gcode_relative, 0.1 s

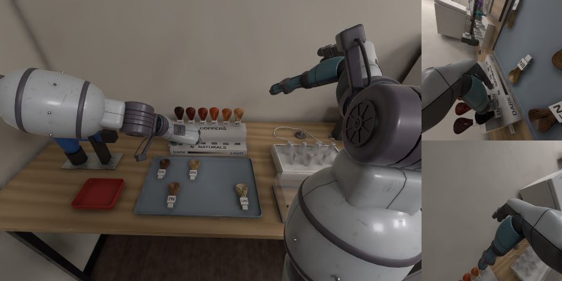R 672 25 402, 62 68 -39, 79 -52 33, 119, tips 21 -14 152, 30 130 154, 6 130 155. L 695 348 78, 56 30 -77, -46 89 1, 19, tips 21 -31 153, 22 -86 155, 9 -55 89. Camera 226 36 540, 71 32 -63, 42 -91 0

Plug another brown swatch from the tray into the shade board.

T2 G91 G1 X-3.3 Y1.0 Z1.0 A-0.9 B2.3 C-0.5 S19.1
